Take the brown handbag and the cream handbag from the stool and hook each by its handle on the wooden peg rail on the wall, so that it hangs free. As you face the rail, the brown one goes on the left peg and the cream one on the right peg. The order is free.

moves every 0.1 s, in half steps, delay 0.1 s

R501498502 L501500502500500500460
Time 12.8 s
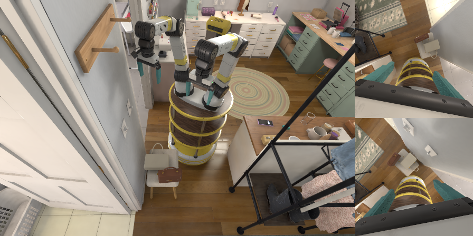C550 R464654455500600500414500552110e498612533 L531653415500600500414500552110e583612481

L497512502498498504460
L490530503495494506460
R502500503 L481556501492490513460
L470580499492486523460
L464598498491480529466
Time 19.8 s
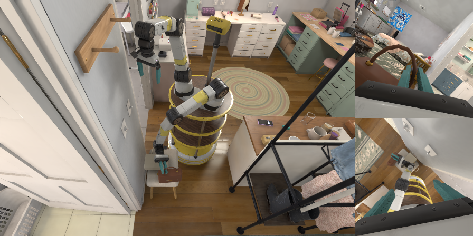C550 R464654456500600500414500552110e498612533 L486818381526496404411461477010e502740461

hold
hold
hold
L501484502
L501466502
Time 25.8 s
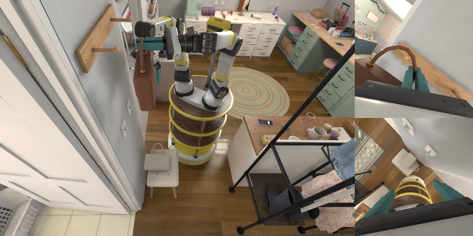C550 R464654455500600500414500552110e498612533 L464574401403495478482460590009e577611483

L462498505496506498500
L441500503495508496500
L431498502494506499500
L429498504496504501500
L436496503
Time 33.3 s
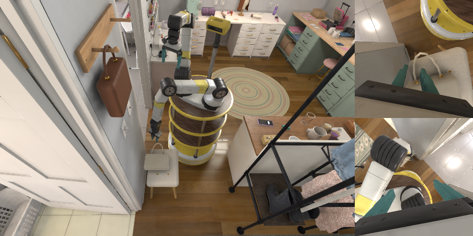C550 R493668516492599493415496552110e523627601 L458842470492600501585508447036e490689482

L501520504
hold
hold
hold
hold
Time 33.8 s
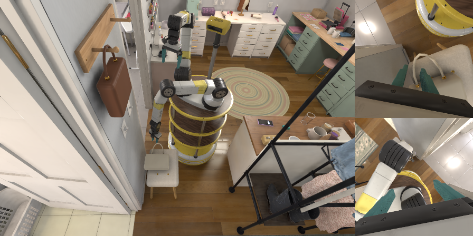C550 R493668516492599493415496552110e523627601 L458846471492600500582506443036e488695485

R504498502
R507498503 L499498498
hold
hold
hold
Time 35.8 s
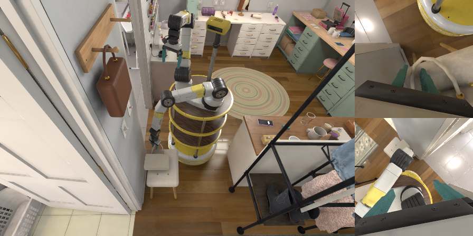C550 R493668516492599493415496552110e523627601 L456870469493600500583506445036e488721486

hold
hold
hold
hold
hold
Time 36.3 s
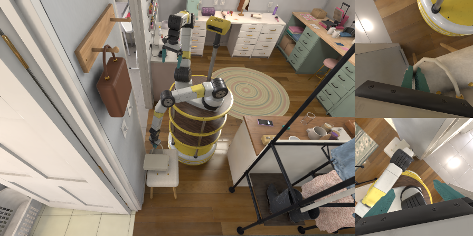C550 R493668516492599493415496552110e523627601 L456870469494600500583505445009e488721486

L500492500503500500500
L497480500508496501500
L494466499516494501500
L494452499523492501500
L493440497528490502500e521458419
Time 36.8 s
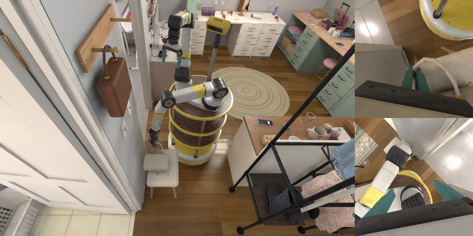C550 R493668516492599493415497552110e523627601 L455865469493599509585510448009e489717481

L493432493532490504500
L494428487532490504500
L496428483535488505500
L497432478535488505500
L500436473535488507500
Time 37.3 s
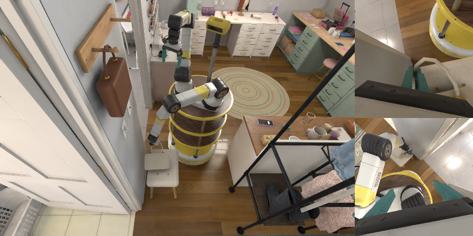C550 R493668516492599493415497552110e523627601 L453849466489593535589525461009e497706459

L501436470535488507500
L505438465535490507500
L507442461533490509500
L509446457533488509500
L512450455533488511500e558534440
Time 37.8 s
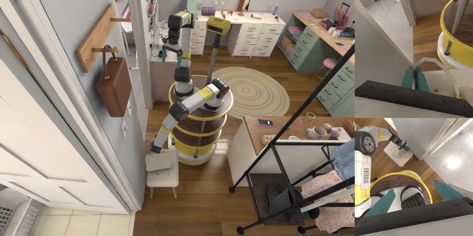C550 R493668516492599493415497552110e523627601 L454830456477574564590541484009e509706441

L515454452533488511500e560542443
L521458451533488511500
L523460449532488514500
L526466447532488514500
L528470446532490514500
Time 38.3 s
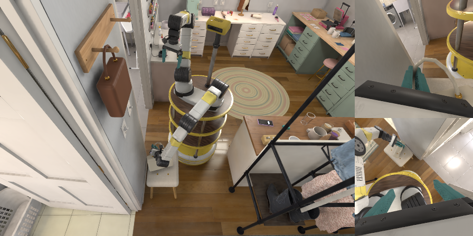C550 R493668516492599493415497552110e523627601 L459819442462547580585552510009e525717426

L532470445530490515500
L537470445530488515500
L540460445530488515500
L541444447530488515500
L537424452526488513500
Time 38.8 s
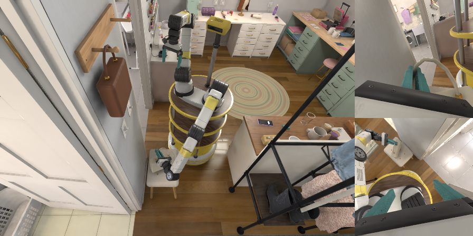C550 R493668516492599493415496552110e523627601 L468809426449516585575556535009e540738422

L526406464520488511500
L514394478513490508500e533408457
L504390488507490503500e529390462
L497390495503492500500e523384474
L493390497500492500500
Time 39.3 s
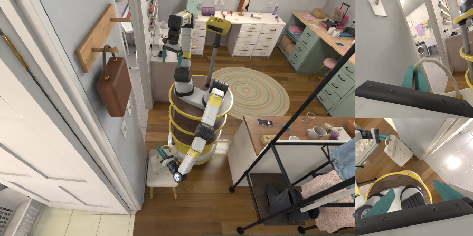C550 R493668516492599493415496552110e523627601 L473783418439500579566556550009e550722413

L492390499500492500500
L492390499500492500500
L490390500500490500500
L491390501500490500500
L492390503500490500500
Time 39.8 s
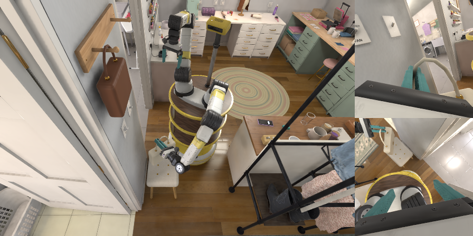C550 R493668516492599493415496552110e523627601 L470753417432500573561556556009e556691412

L492392503500490500500
L492392503501490502500e528418522
L493390505501490502500e531420527
L493390505500488500500
L495390506500488500500
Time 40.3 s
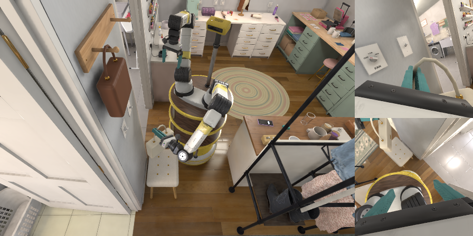C550 R493668516492599493415496552110e523627601 L468723418425500566555556562009e563665418

L496392508500488500500
L497392510500488500500
L496392512501490502500
L496392512501490502500
L498392514500488500500
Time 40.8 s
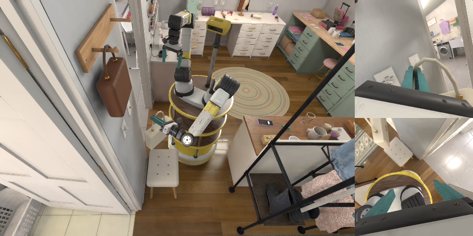C550 R493668516492599493415496552110e523627601 L466694420418500557547556568009e570643431

L500390514500488500500
L500392514500488500500
L499394516501488502500
L501392519501488502500
L501392519500488500500
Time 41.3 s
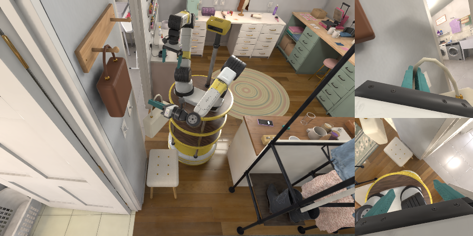C550 R493668516492599493415496552110e523627601 L466664424412500547539555573009e577626449

L502392520498488501500
L502392520498486501500
L503392522501486502500
L503394522501488502500
L503394522500488500500
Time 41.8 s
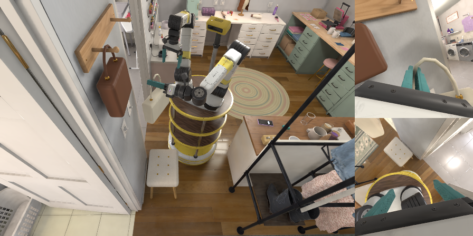C550 R493668516492599493415496552110e523627601 L466635429407500536530556578009e584615469

L502394523500488500500
L503394525501488502500
L502394523501488502500
L502392523498488501500
L501392522498488501500
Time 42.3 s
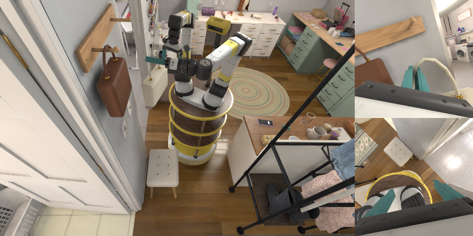C550 R493668516492599493415496552110e523627601 L466606435403500525521556580009e589611484

L498394521501488502500
L495394521501488502500
L493400517500488500500
L491412511501490502500
L490432507501494502500
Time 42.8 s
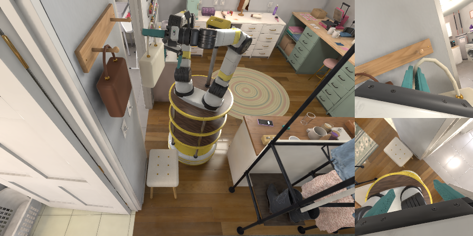C550 R493668516491599493415496552110e523627601 L464578440401501514512556582009e590610489

L492452503501496502500
L494470502
hold
L502496503500498500500
hold
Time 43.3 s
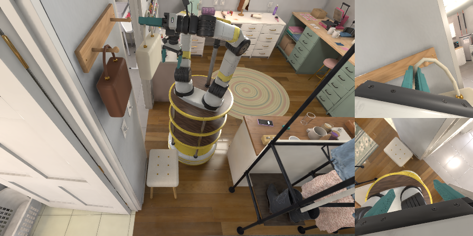C550 R493668516492599493415496552110e523627601 L462569440401500511509556582009e587611485

hold
L491498501503496500500
L478498501504490502500
L462498505506482501500
L449498504506480501500
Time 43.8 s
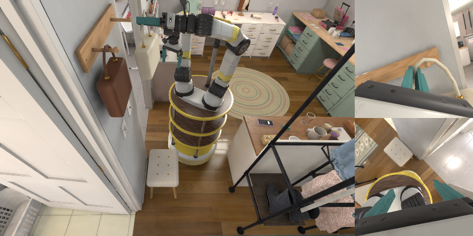C550 R493668516492599493415496552110e523627601 L459569440400499505504555584009e587611486

L442498504506486501500
L438498502503494500500
L440498501
L443500503
L456508507
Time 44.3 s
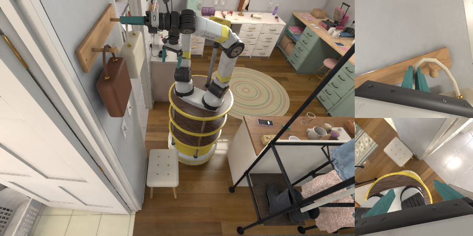C550 R493668516491599493415496552110e523627601 L441569440400500496497553585009e578612481

L471518508
L488524511
L498526511
L504522509
L505518507
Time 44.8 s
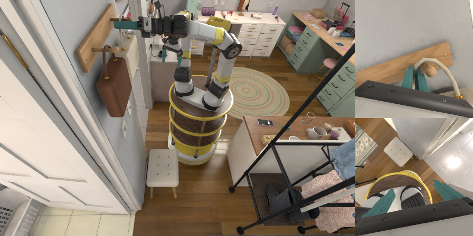C550 R493668516492599493415496552110e523627601 L435576443400499496496553585009e575612480

L505510507
hold
hold
L504502502500500500516
hold
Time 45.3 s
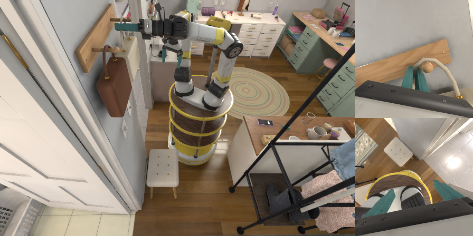C550 R493668516492599493415496552110e523627601 L435577443400499496496552585009e577612480

hold
hold
hold
L516498501
L531498502
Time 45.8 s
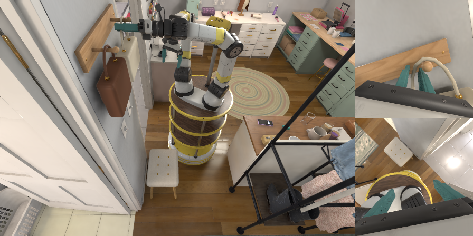C550 R493668516492599493415496552110e523627601 L436578443400499496496552585025e577612481

L551498506
L562500505
L562500505
L558498503
L546498502
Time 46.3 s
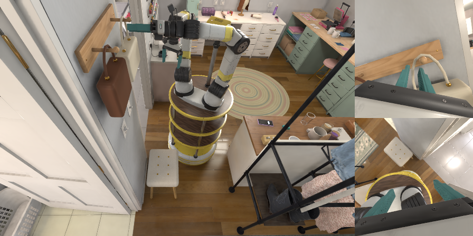C550 R493668516492599493415496552110e523627601 L450578444400499496496552585025e587610489

L532500504
L517500503
hold
hold
hold
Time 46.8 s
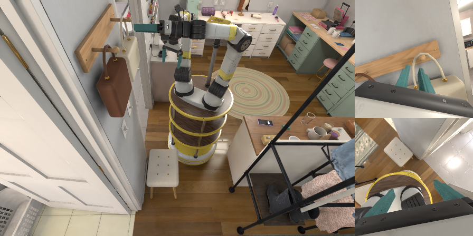C550 R493668516492599493415496552110e523627601 L455578444400499496496552585025e591610493

hold
hold
L502500503
L503500505
hold
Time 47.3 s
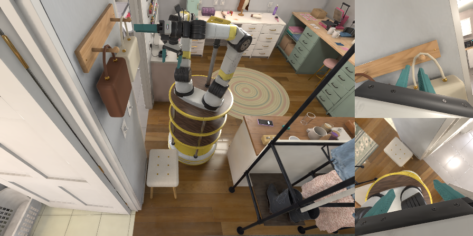C550 R493668516492599493415496552110e523627601 L455578444400499496496552585025e591610493

hold
hold
L518498502500500500540
L539496499499502498540
L557494494499504498540
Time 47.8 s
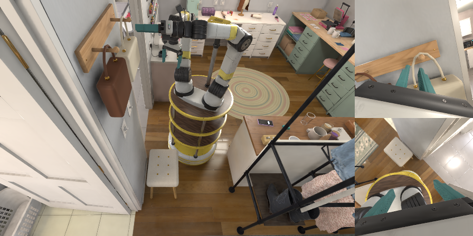C550 R493668516492599493415496552110e523627601 L458578444400499496496552585025e592610495

L568492489499506498540
L572490484498506497540
L566488483498506497540
L550492487499504498540
L533494494499504498540
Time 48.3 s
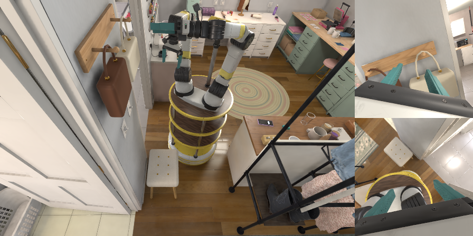C550 R493668516492599493415496552110e523627601 L475576440400501501502554584065e596610500

L519496499500502500540
L506498501500500500540
L502498503500500500520
hold
hold
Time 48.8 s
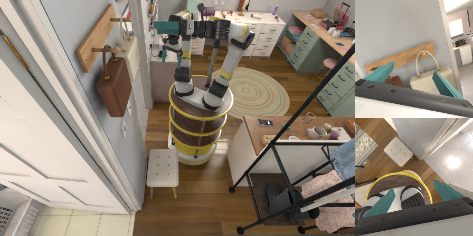C550 R493668516492599493415496552110e523627601 L478575439400502502503554584110e597610500

hold
hold
hold
hold
hold
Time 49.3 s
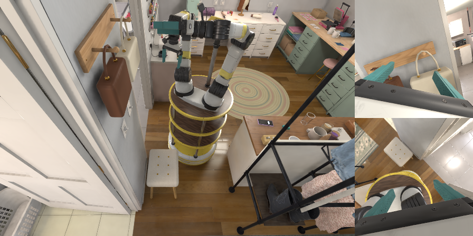C550 R493668516492599493415496552110e523627601 L478575439400502502503554584110e597610500

hold
hold
hold
hold
hold
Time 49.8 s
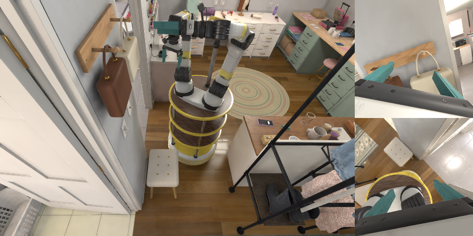C550 R493668516492599493415496552110e523627601 L478575439400502502503554584110e597610500

hold
hold
hold
hold
hold
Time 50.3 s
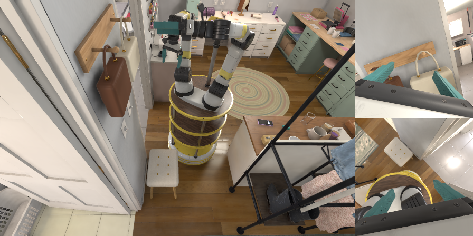C550 R493668516492599493415496552110e523627601 L478575439400502502503554584110e597610500

done
